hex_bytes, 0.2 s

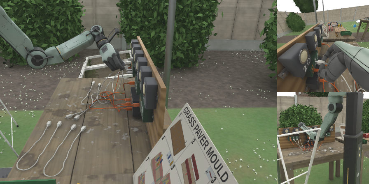R -60 402 1275, 65 76 -8, -7 -5 -100, 2, tips 23 40 129, 24 69 131, 8 54 75, -14 52 67. Base. Camera 613, 1 38 92, 100 -3 0

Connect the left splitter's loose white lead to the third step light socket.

832804827800800800FFF800800800800800800800800800800800800800800800
